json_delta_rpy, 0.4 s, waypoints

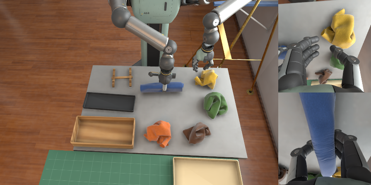R 555 64 826, 0 0 -100, -100 2 0, 18, tips 0 -22 145, 23 14 147, 0 14 147, -23 13 146. L 476 274 925, 0 1 -100, 14 99 1, 27, tips 0 23 144, 23 -22 146, 0 -22 146, -23 -22 146. Base. Camera 1269 -16 1870, -54 -6 -84, -5 100 -4

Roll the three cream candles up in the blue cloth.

{"right": {"position": {"x": 2.1, "y": -1.0, "z": 1.1}, "grip": 0.12, "thumb": {"thumb_x": 0.0, "thumb_y": 1.4, "thumb_z": 0.2}, "index": {"index_x": 0.0, "index_y": -0.7, "index_z": -1.0}, "middle": {"middle_x": 0.0, "middle_y": -1.2, "middle_z": -0.4}, "ring": {"ring_x": 0.0, "ring_y": -1.1, "ring_z": -0.3}}, "left": {"position": {"x": -0.1, "y": 0.2, "z": 0.0}, "grip": 0.21, "thumb": {"thumb_x": 0.0, "thumb_y": -0.7, "thumb_z": 0.1}, "index": {"index_x": 0.0, "index_y": -0.8, "index_z": 0.0}, "middle": {"middle_x": 0.0, "middle_y": 0.1, "middle_z": 0.1}, "ring": {"ring_x": 0.0, "ring_y": -1.0, "ring_z": 0.1}}, "base": {"forward": 0.3, "left": 0.6, "turn_left": 0.0}}
